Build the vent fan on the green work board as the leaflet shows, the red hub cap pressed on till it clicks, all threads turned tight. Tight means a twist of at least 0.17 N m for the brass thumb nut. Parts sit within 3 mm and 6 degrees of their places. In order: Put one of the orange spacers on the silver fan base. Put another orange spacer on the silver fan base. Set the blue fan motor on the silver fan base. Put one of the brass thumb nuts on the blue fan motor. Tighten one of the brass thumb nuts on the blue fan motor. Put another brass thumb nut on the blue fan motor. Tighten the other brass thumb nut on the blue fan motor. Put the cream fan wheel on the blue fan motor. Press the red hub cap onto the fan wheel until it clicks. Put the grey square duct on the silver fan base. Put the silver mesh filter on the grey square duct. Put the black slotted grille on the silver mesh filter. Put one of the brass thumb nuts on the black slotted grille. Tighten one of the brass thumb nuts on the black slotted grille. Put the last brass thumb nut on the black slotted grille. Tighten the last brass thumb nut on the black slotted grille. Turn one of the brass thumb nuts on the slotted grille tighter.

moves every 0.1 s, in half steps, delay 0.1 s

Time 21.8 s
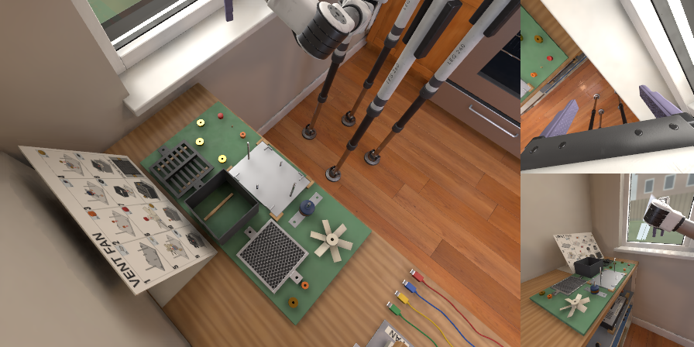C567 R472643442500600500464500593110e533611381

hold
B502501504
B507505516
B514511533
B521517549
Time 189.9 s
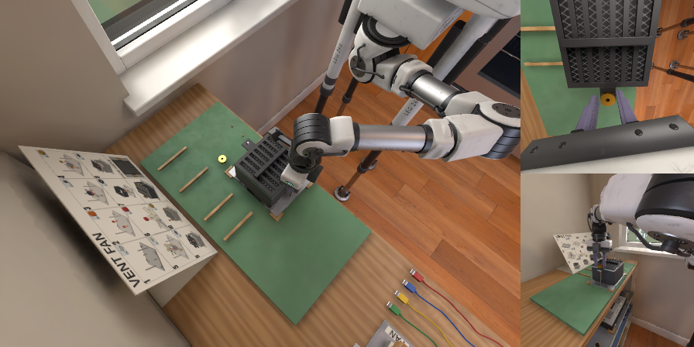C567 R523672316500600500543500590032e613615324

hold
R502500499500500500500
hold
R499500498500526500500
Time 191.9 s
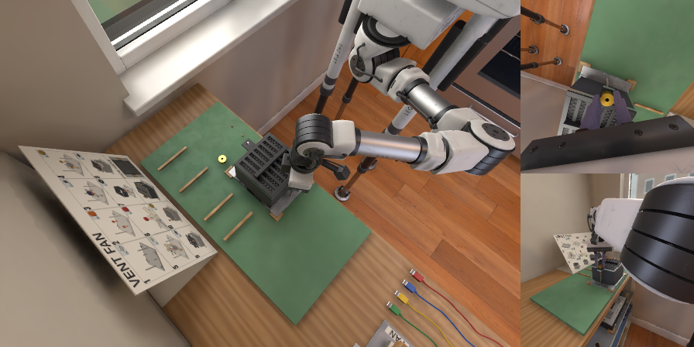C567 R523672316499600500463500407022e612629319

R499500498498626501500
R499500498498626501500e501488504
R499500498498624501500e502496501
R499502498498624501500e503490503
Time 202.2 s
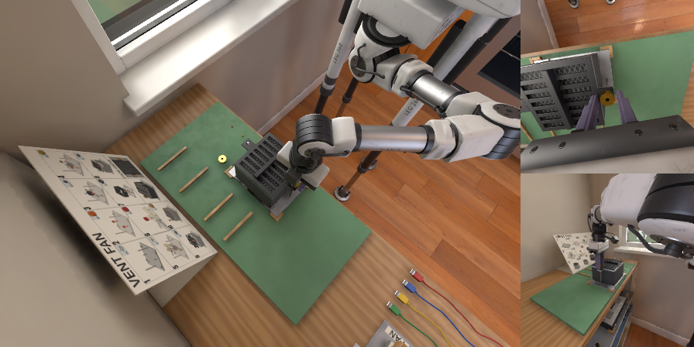C567 R523672316498600499589501455031e614618324

R500498500502378501500e498500499
R500500500502378501500e498502499
R502500499500378500500e498502499
R500500500502378499500
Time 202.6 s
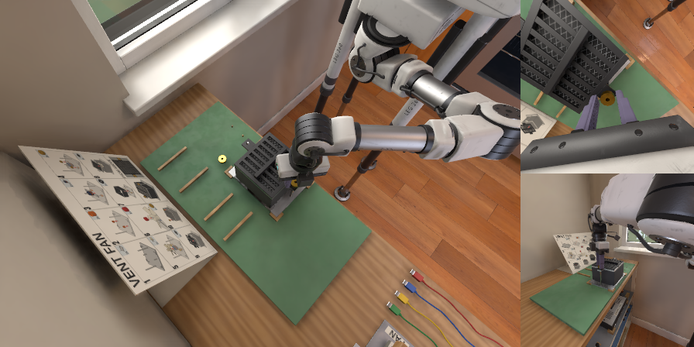C567 R523672316499600499593502537031e614618323

R500500500502386499469e496494501
R500500500502424499500e498510494
R500500500500468500500
R499500498
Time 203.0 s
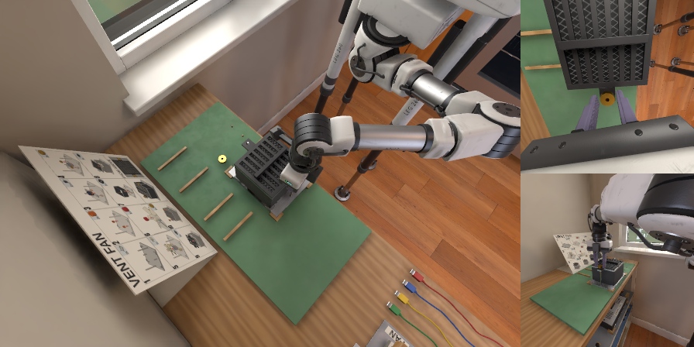C567 R523672316500600500552500585024e613618323

hold
hold
R499500498500508500500
R499500498498548501500
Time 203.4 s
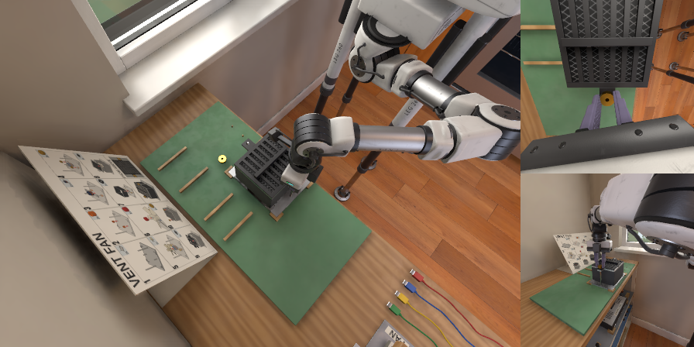C567 R524672316500600500553500585022e613618323

R499500498498592501500
R499500498498616501500
R499500498498622501500e497548484
R499500498496622501500
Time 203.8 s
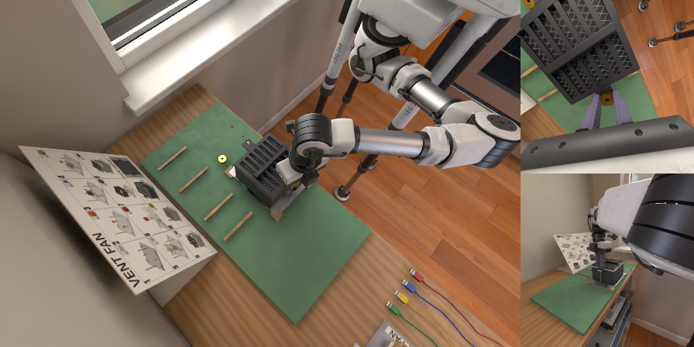C567 R523672316500600500595501530022e613625320

R499500498496622501500e500524494
R499500498496622501500e504504501
R499500498498622501500
R499500498498622501500e507500502
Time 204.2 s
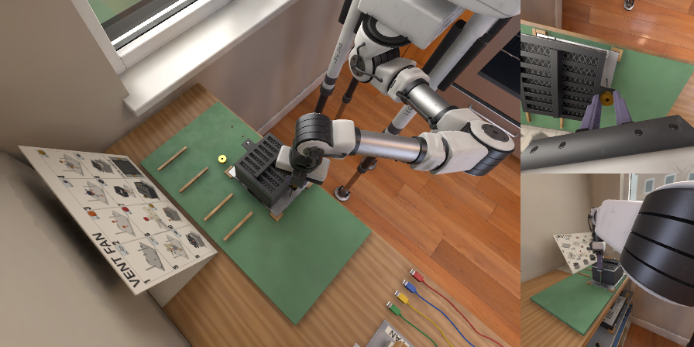C567 R523672316499600499586501449022e613629319

R499500498498622501500
R499500498498622501500e502498501
R499500498498622501500e502498501
R499500498498622501500
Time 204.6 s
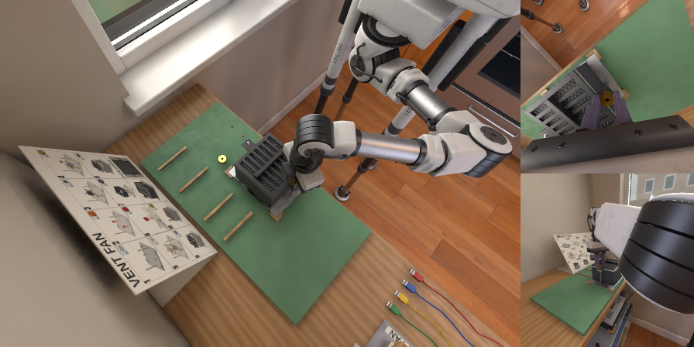C567 R523672316498600500519501402022e613629319

R499500498498622501500e502498501
R499500498498622501500e502496501
R499500498496622501500e503490503
R499500498496622501500e502496501
